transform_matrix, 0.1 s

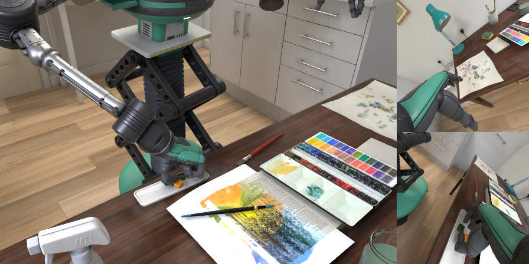R 426 -347 755, -1 -1 -100, 24 97 -1, 14, tips 17 26 106, 17 67 108, 6 43 74, -10 40 66, -21 39 59. L 407 330 999, 0 0 -100, -100 0 0, 96, tips 15 12 123, 21 -106 124, 4 -106 125, -13 -107 122, -28 -104 102. Base. Camera 863 -753 1270, -58 60 -55, 72 69 0
right matrix: -0.970 0.245 -0.008 0.426 0.245 0.970 -0.006 -0.347 0.006 -0.007 -1.000 0.755; gripper: 0.014; thumb: 0.017 0.026 0.106; index: 0.017 0.067 0.108; middle: 0.006 0.043 0.074; ring: -0.010 0.040 0.066; little: -0.021 0.039 0.059
left matrix: 0.000 -1.000 -0.003 0.407 -1.000 0.000 0.000 0.330 0.000 0.003 -1.000 0.999; gripper: 0.096; thumb: 0.015 0.012 0.123; index: 0.021 -0.106 0.124; middle: 0.004 -0.106 0.125; ring: -0.013 -0.107 0.122; little: -0.028 -0.104 0.102
base: 0.000 0.000 0.000

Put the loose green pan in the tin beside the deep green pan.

right matrix: -0.970 0.245 -0.008 0.423 0.245 0.970 -0.006 -0.348 0.006 -0.007 -1.000 0.754; index: 0.018 0.067 0.108; middle: 0.006 0.044 0.074
